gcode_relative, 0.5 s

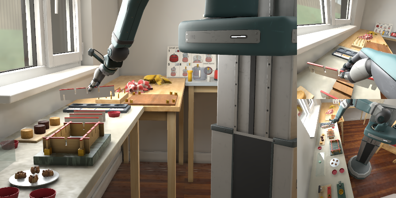R -20 -749 150, 37 -45 -81, -70 -71 7, 0, tips 15 40 124, 21 53 126, 5 54 125. Base. Camera 849 615 356, -65 -75 -16, -76 65 -1

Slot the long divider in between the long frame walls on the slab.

G91 G1 X86.5 Y42.4 Z2.4 A0.3 B0.3 C6.9 S0.0
